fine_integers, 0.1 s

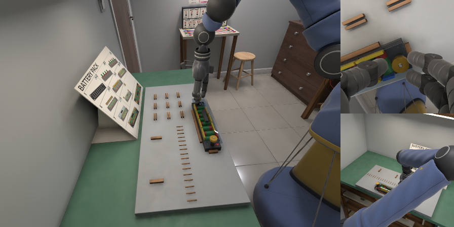R 494 -548 911, 0 -1 -100, -82 -58 0, 26, tips 0 -25 177, 15 24 178, -15 24 178. Base. Camera 930 -92 1332, -40 -66 -64, -83 55 -5
49378,-54846,91101,27823,-14435,90,2631,0,-2517,17672,1517,2367,17805,-1517,2360,17797,0,0,0

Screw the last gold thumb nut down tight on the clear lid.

49207,-54796,91148,30271,-8207,93,2618,0,-2539,17666,1517,2348,17845,-1517,2431,17789,2,1,-1
